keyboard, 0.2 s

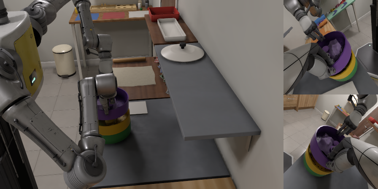R -176 719 1002, 0 100 1, -12 -1 99, 0, tips 18 44 134, 26 57 135, 10 58 135, -11 47 60. L -206 720 1209, -1 100 0, -17 0 99, 0, tips 17 -43 133, 25 -56 136, 7 -56 134, -11 -47 60. Base. Camera 919, -1 54 84, 100 3 0

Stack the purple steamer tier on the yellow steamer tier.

R> f2 thumb 1 0 0 L> f2
